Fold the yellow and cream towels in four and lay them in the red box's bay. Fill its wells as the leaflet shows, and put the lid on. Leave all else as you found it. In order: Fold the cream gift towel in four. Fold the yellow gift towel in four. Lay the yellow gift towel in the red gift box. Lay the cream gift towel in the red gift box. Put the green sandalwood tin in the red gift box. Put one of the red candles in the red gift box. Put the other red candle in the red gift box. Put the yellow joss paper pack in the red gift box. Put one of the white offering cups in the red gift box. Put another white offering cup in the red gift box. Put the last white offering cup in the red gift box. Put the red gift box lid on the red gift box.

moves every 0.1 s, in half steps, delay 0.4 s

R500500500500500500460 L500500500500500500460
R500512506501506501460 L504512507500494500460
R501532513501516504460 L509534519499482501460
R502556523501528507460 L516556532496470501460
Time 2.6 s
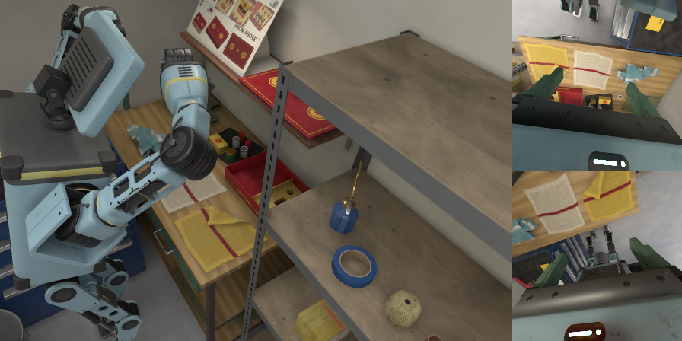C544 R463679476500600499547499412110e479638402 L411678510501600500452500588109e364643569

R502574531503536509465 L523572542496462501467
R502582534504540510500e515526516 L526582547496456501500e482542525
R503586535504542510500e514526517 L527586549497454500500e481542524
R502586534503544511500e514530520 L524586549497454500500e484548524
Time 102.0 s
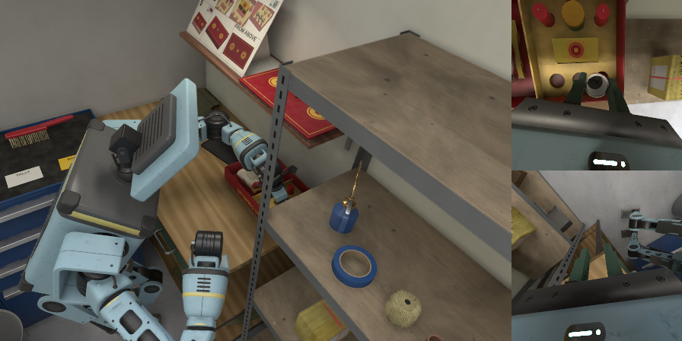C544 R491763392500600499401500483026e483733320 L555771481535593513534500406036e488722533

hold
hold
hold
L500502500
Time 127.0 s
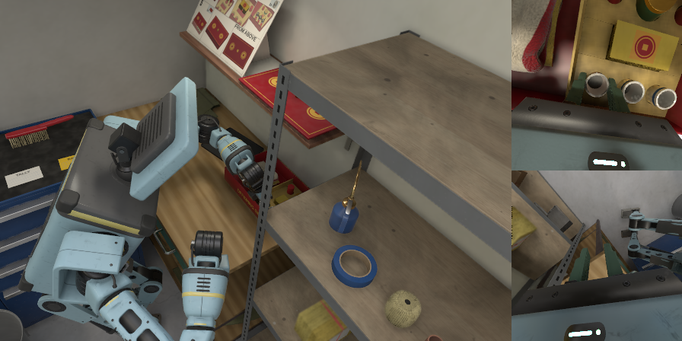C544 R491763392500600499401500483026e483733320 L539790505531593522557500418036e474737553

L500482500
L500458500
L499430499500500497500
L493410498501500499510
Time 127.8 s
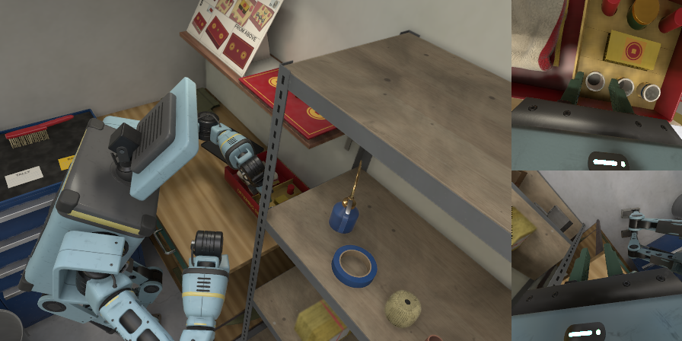C544 R491763392500600499401500483026e483733320 L538775505532592522557500418049e475731554

L419436469519498474500e505396485
L422442469519500476500e505394470
L437452477515500481500e504410466
L455468485510498488500e502434470
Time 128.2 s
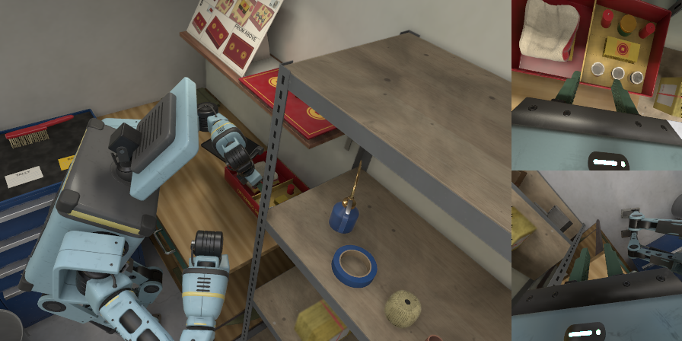C544 R491763392500600499401500483026e483733320 L523755499548581533557499418055e475717555

L475484491506498495500e502460479
Le502486490
L500500500500500500500
hold
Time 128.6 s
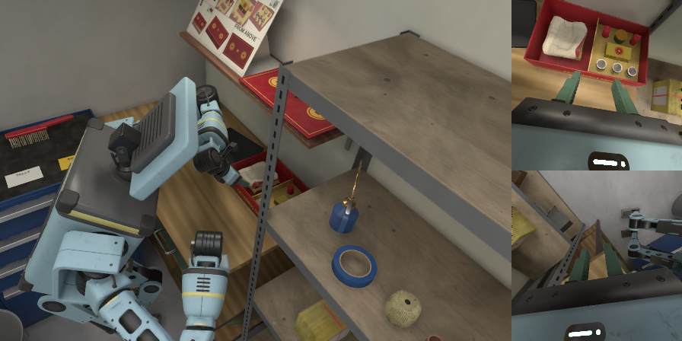C544 R491763392500600499401500483026e483733320 L511746494558571540557499418055e475698549

hold
R500494500 L499494499e503506500
R500482500e500498506 L499480499e506514503
R500466500e497490508 L500466500e506512503
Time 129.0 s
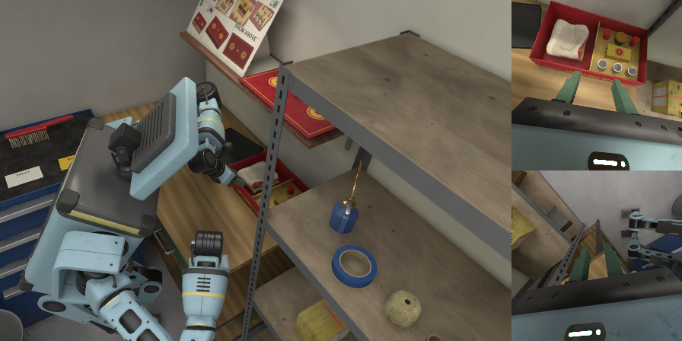C544 R491763392500600499401500483026e483733320 L511745494558570541558499418055e475696548

R500454500500500497500e496474507 L501454501500500497500e501500501
R501444501e497464508 L500442500e497484500
R500448500e496462507 L499446499e494472500
R500454500e491460503 L500454500e490466498
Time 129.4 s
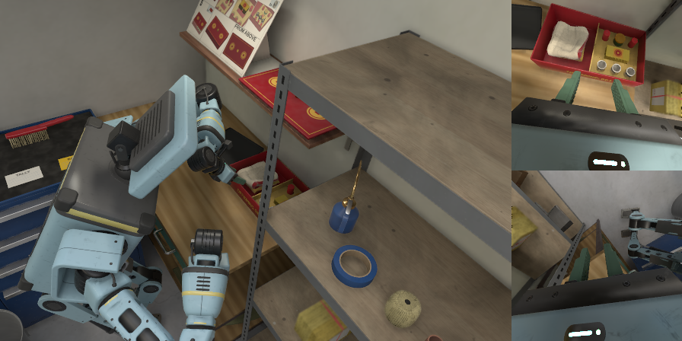C544 R491759392500600499401500483026e483731321 L510741494558571541558500418055e476698548

R500460500e489462503 L500460500e490466498
R500456500e487460501 L500456500e489466500
R500458500500500497500e484458501 L500458500500500497500e487468498
R500462500e482458501 L499462499e484472498
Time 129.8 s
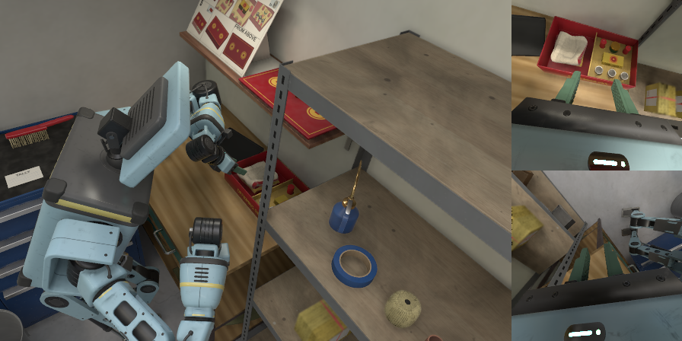C544 R491747392501600500401501483026e481723322 L510729494559570541558499418055e475692548

R499460499500500500500e480456502 L499460499500500500500e483474497
R500462500e479456501 L500462500e480480497
R500474500500500503500e474462502 L501476501500500503500e479486498
R500488500498500504500e474474502 L503492500e479492498
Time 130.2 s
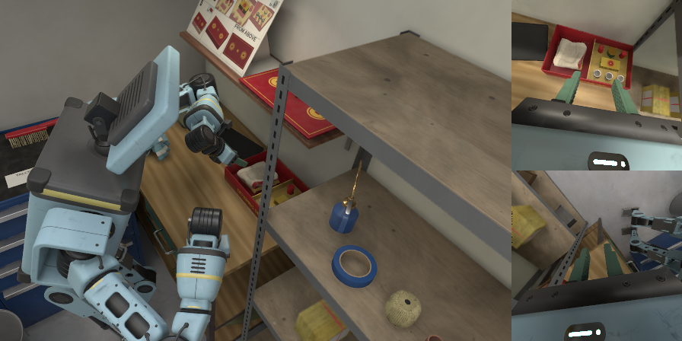C544 R491738392502600500401502483026e478713322 L510719494560569541558498418055e472685548

R500502500e486492502 L503506500500500503500e490502498
L501510499
R500504500501500501500 L500504500
hold
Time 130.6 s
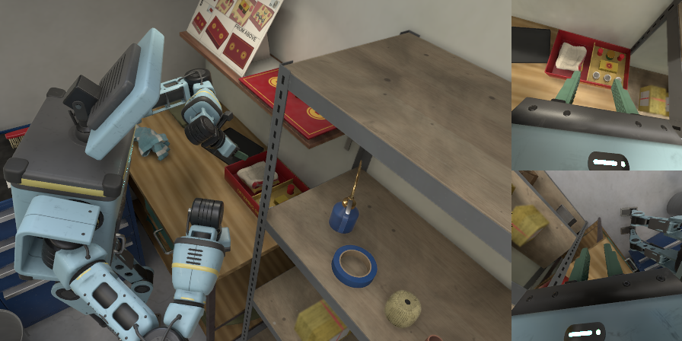C544 R491732392500600499401500483026e473705323 L511714494559570541558499419055e467681547

hold
L501474504e496472504
L504450507e488444508
L507424513e477416511
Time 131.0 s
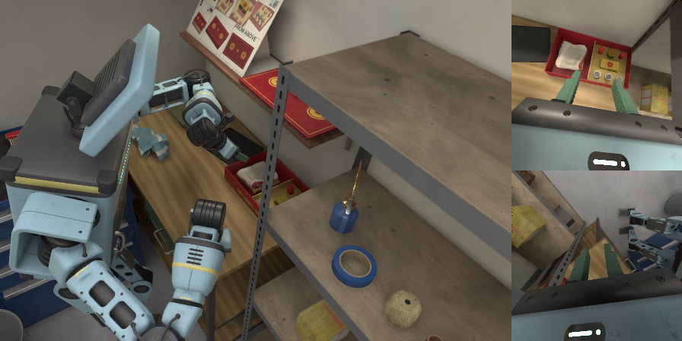C544 R491733392499600500401499483026e473706323 L511715494558570541558500419055e467682547

L509404516e467398509
L508396517e459394506
L508392517499502501500e450396500
L512390519e445402497
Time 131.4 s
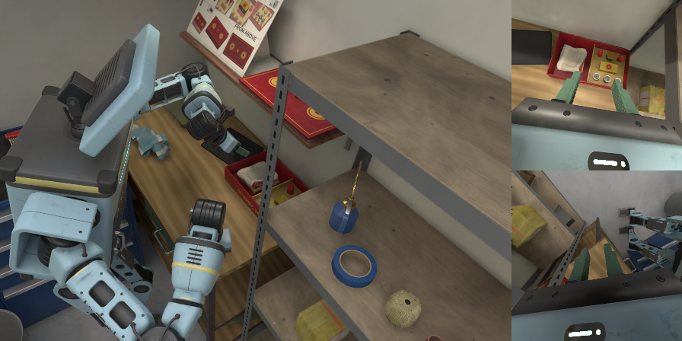C544 R491733392500600500401500483026e473706323 L512705495558570541558500418055e465671548

L518392522500500500500e449414493
L526400528e462444492
L539408535e479470495
R500500500 L555428544e493488496
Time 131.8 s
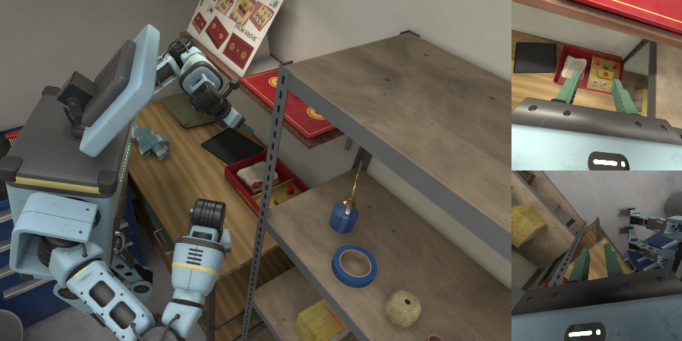C544 R491733392500600500401500483026e473706323 L514682499558571540557500418055e454649549

L568442551
L578464556
L580474556
L579484555
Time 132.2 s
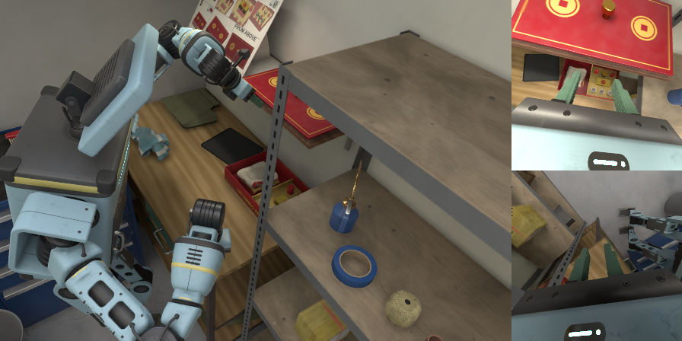C544 R491733392500600500401500483026e473705323 L524661509557571540558500418055e449640547

L573488552
L557492540
L539496527
L519498512
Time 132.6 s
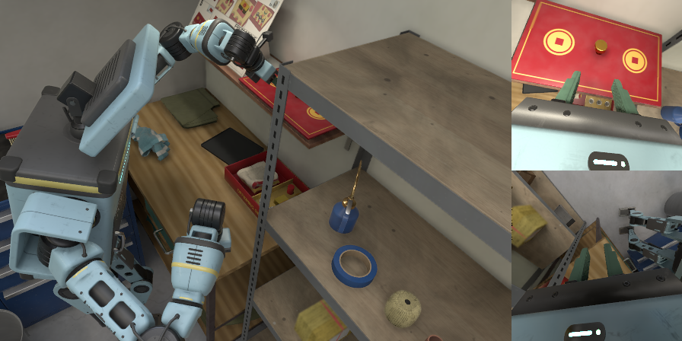C544 R491733392500600500401500483026e473706323 L539656520557571540558500418055e453642545

hold
L500500500
hold
L501502501
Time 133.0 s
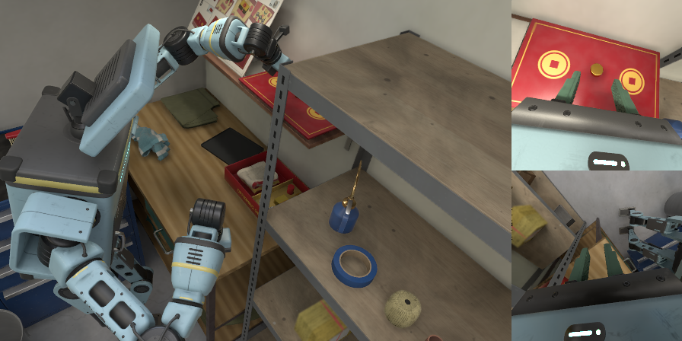C544 R491733392500600500401500483026e473706323 L548655526557571541558500418055e456644542

L510514505
L521530511
L532546516
L538554519499502499500
L535552519
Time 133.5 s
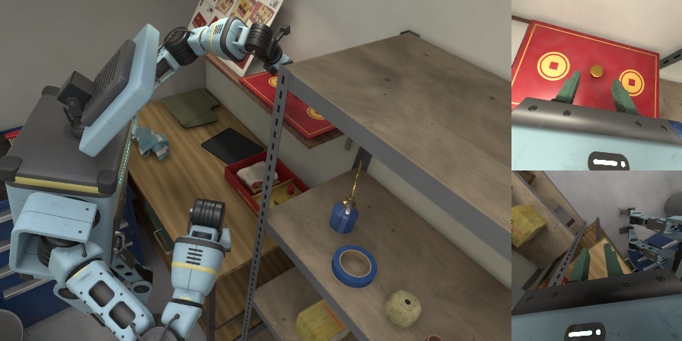C544 R491732392500600500401500483026e473706323 L549656526558571541558500418055e456644542

L529542519
L524532513e510510496
L518524510
L508512506
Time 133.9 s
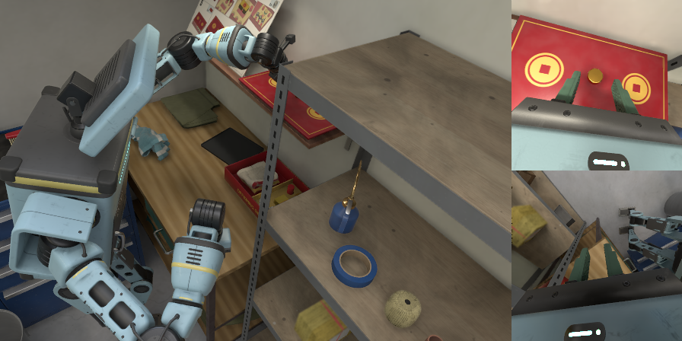C544 R491733392500600500401500483026e473706323 L556666530558571540557500418055e460650543

L503506503
hold
L500500500500500500460
L500500500500500500460
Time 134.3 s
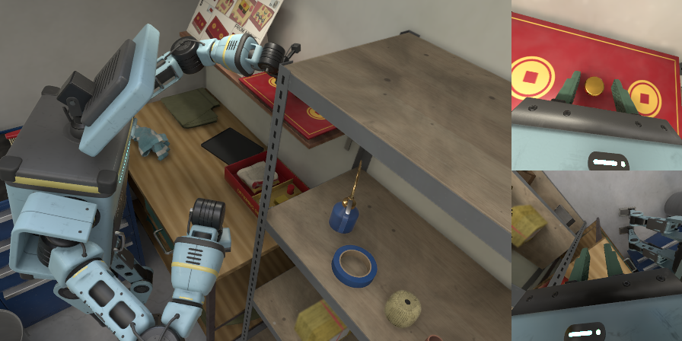C544 R491732392500600500401500483026e473706323 L561672533558571540557500418055e461652543

L500500500500500500460
L499500499500500500465
hold
hold
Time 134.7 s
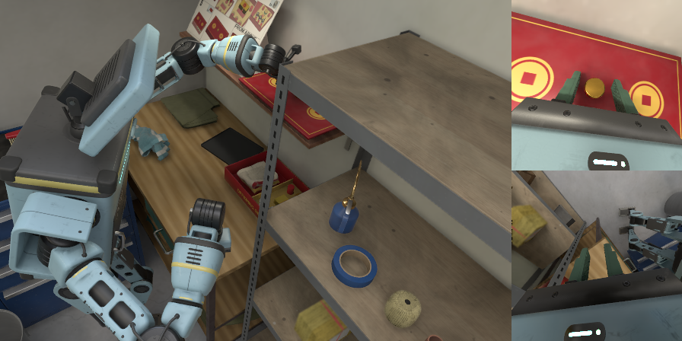C544 R491732392500600500401500483026e473706323 L561673533558571540557500418035e461652543

L497478497
L490458493
L465456478
L437474460
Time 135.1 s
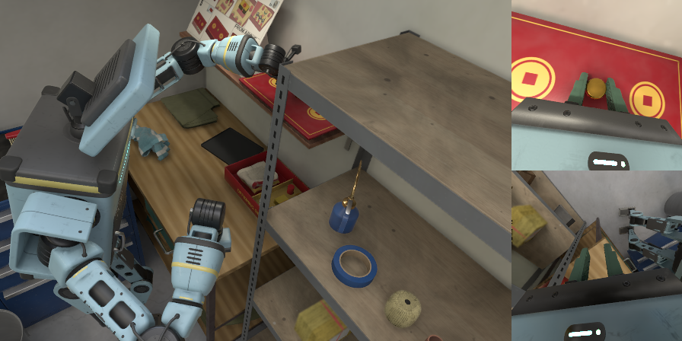C544 R491733392500600500401500483026e473706323 L561673533558571540557500418032e461652543

L422488452501500501500
L418494451
L418498451
L419498450e473480515
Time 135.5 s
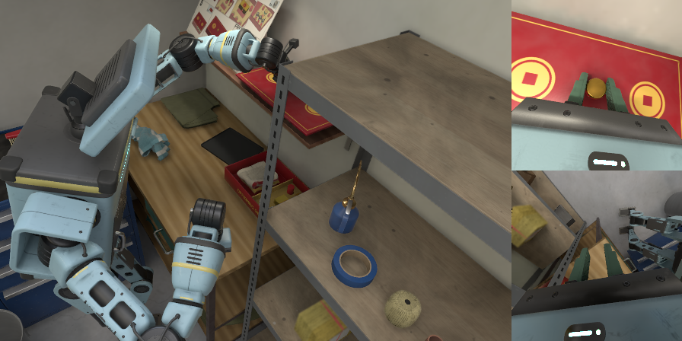C544 R491732392500600500401500483026e473706323 L554666528558571540557500418032e458649544

L418500448
L417500449
L418498451
L419498450
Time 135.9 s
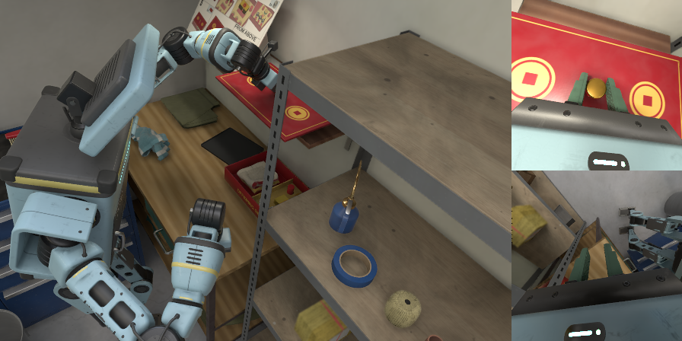C544 R491733392500600500401500483026e473706323 L536665517558571540557500418032e452645549

L418500448
L421508451e481468488
L437534460e482470487
L455562473e496492496
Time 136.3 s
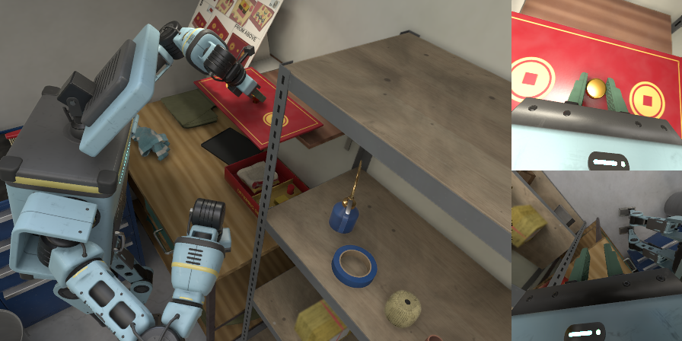C544 R491732392500600500401500483026e473706323 L516665505558571540557500418032e448642549

L479586489e514518503
L497588500e521528505
L503594503e527534505
L506592503e527532502
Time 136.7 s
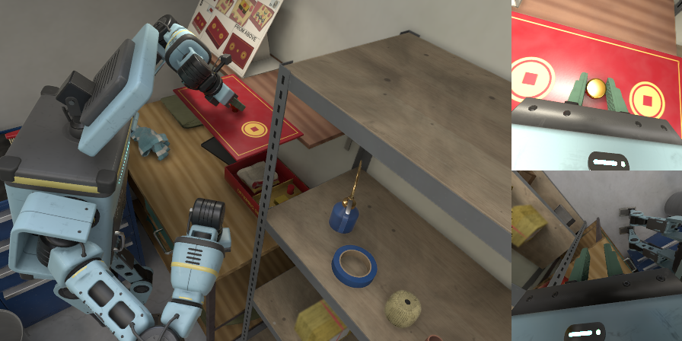C544 R491733392500600500401500483026e473706323 L504673498558571540557500418032e446638548

L508592506
L513598507501498501500
L519592512
L524596513e527546502
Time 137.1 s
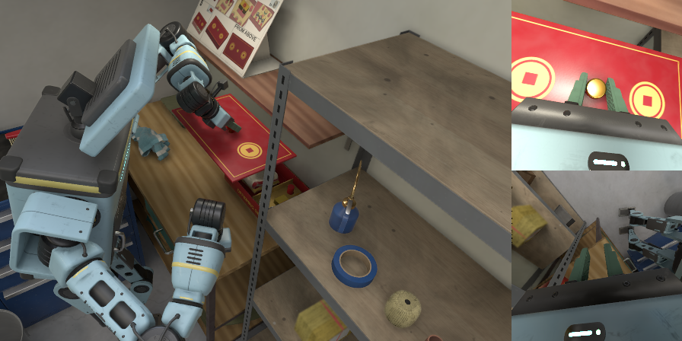C544 R491733392500600500401500483026e473705323 L505696498558571540557500418032e451644549

L526596516
L529594516
L529596516
L529594516
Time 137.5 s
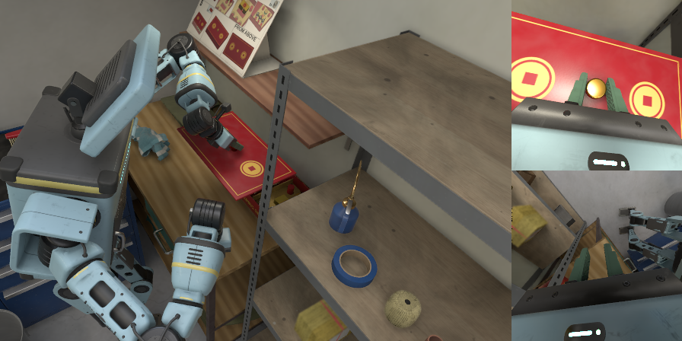C544 R491732392500600500401500483026e473706323 L509715500558571541558500418032e458655549

L529594516
L529594516
L529590516
L526582516e513546490
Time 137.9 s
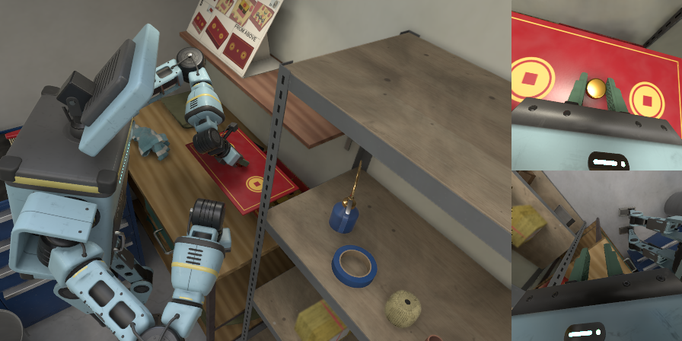C544 R491733392500600500401500483026e473705323 L516737504558571541558500418032e463668550

L519564512e510532490
L514542506e507522493
L507520502
hold
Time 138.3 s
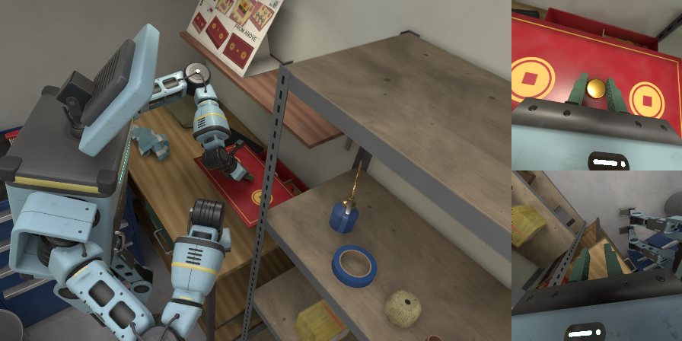C544 R491732392500600500401500483026e473705323 L522757508558571541557501418032e466680548

L500496500
hold
L503498503
L521500511
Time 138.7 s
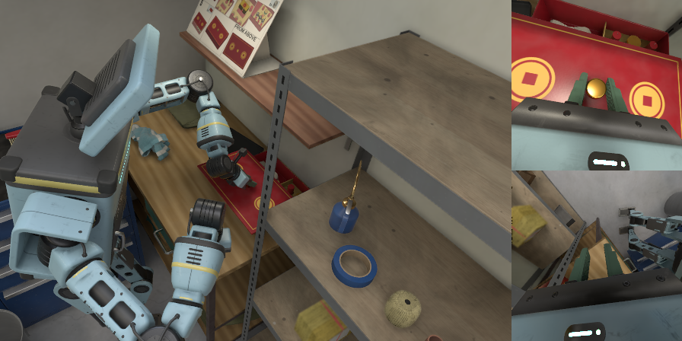C544 R491732392500600500401500483026e473705323 L524763509558571541557501418032e468684547

L543502522499500499500
L567504536e500502500
L582506543e504504493
L585508543499500499500e509510489
L578512539e510516485
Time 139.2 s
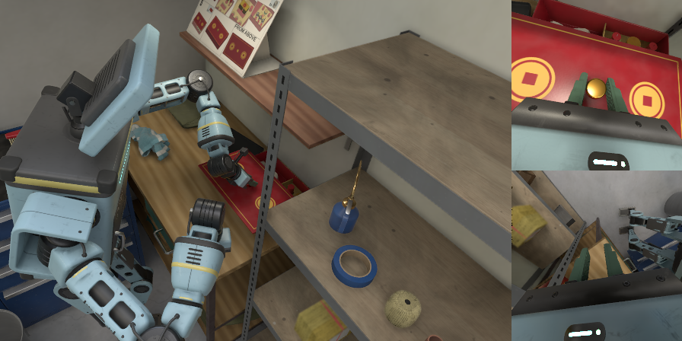C544 R491732392500600500401500483026e473706323 L527763511558571541557501418032e467684548

L556518530e510518485
L532520516e509518486
L511516506e506514492
Le503504497
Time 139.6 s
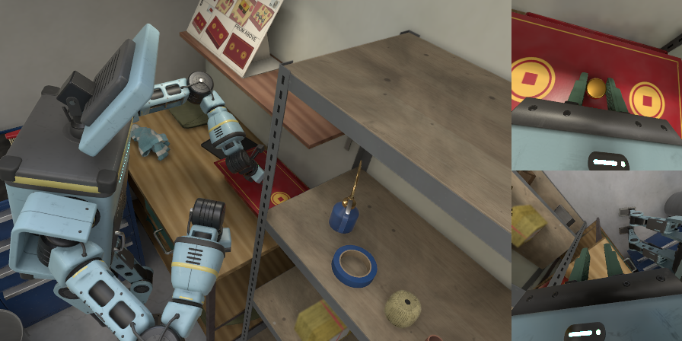C544 R491733392500600500401500483026e473706323 L545766520558571540558500418032e469686545

L500496497
hold
hold
L500502500
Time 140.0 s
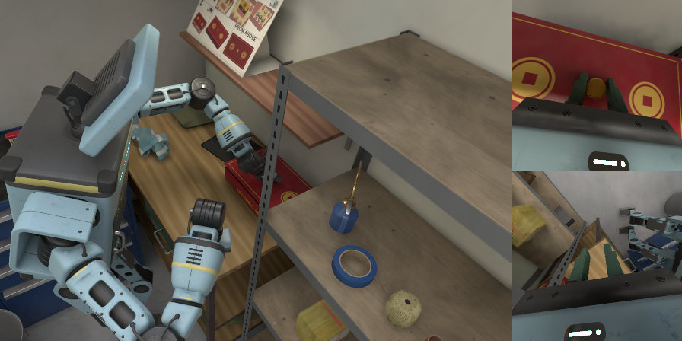C544 R491733392500600500401500483026e473705323 L551770524558571540557499418032e470689544

L499506499
L499508499
L500506500
L500506500
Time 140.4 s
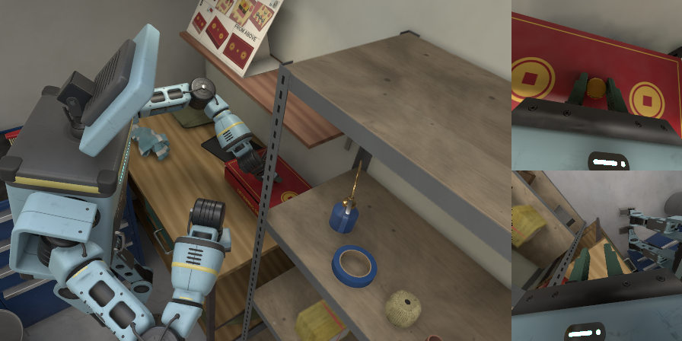C544 R491732392500600500401500483026e473706323 L551770524558571540557499418032e470689544

L499506499
L499508499
L499508501
L497508500
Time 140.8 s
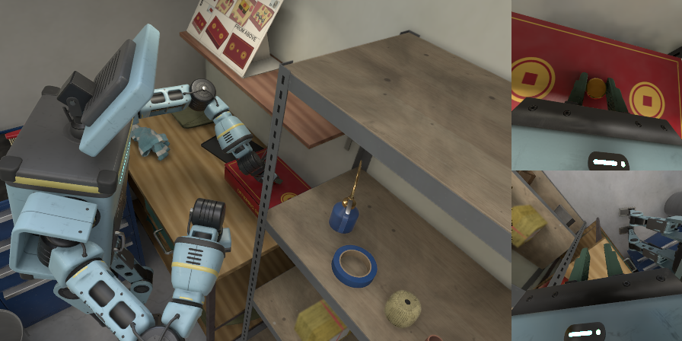C544 R491732392500600500401500483026e473706323 L551772524558571540557499418032e470690543

L497508500
hold
hold
L499504499
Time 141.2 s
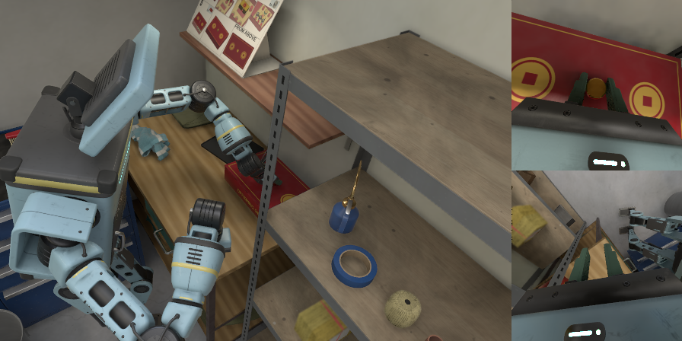C544 R491732392500600500401500483026e473706323 L551774524559570540557499418032e470692543

hold
hold
L500498500500500500500
hold
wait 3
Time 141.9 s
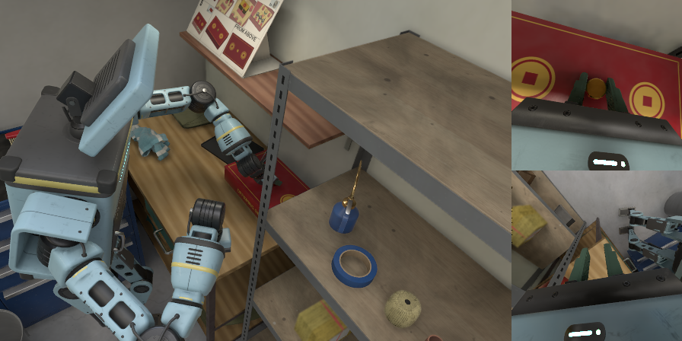C544 R491733392500600500401500483026e473706323 L551774524559570540557499418032e470692543

hold
hold
hold
L500500500500500500523
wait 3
L499498499
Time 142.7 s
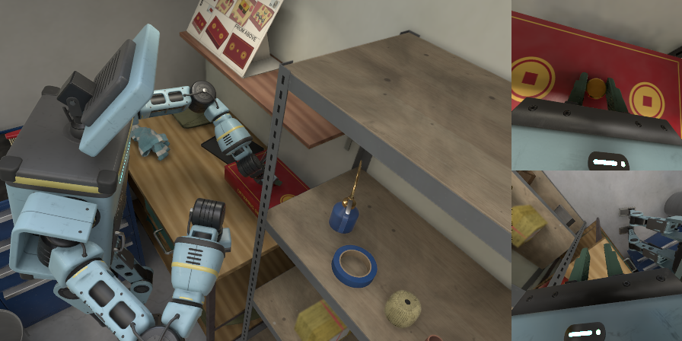C544 R491732392500600500401500483026e473706323 L551774524559570540557499418036e470692543

L494490497
L492480494
L487470493
L482464487
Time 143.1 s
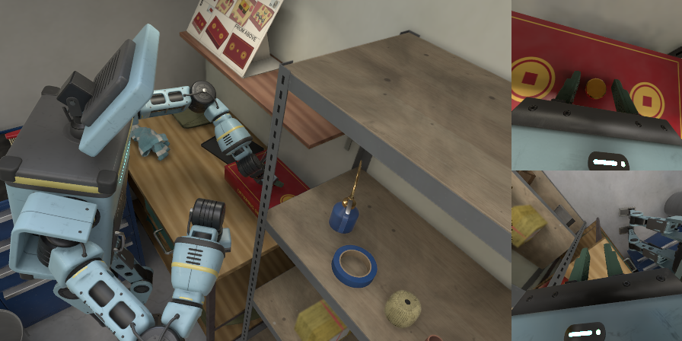C544 R491733392500600500401500483026e473706323 L551774523559570540557499418055e470692543

L469458479
L456458470
L440462460e496470507
L431470453e499474501
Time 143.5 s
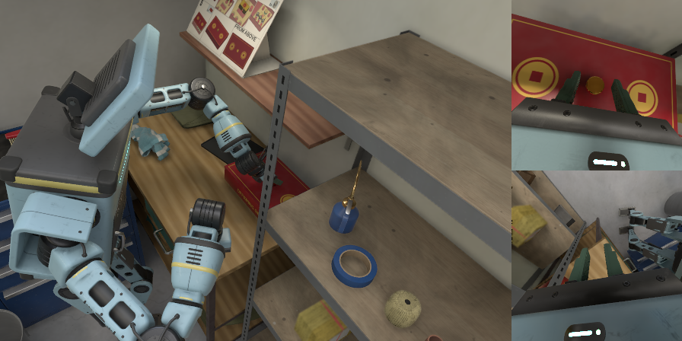C544 R491732392500600500401500483026e473706323 L548768522559570540557499418055e469688545

L427472448e500480497
L427470448e502484493
L429474451e505486490
L435478457e507490487
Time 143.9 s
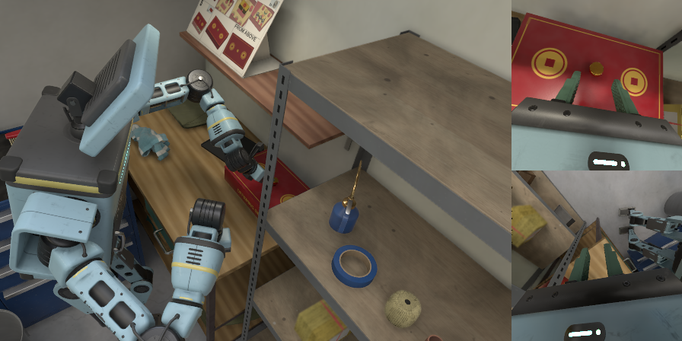C544 R491733392500600500401500483026e473706323 L536760513559570540557499418055e467682547

L450484467
L468490478
L486496488
hold
